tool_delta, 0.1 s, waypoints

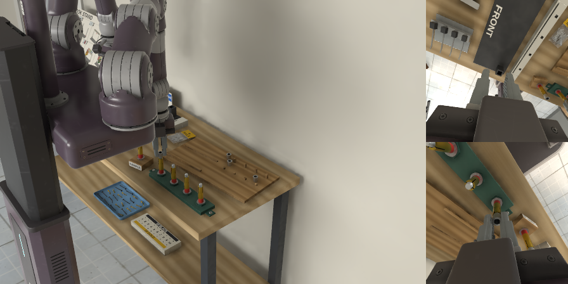R -169 897 1435, 0 100 0, -98 0 -22, 15. L -351 767 1735, 0 100 0, 83 0 -55, 27. Base. Camera 1749, 0 52 86, 100 0 0

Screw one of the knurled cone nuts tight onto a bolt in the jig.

R501500500499499497509 L500500500 B501500500
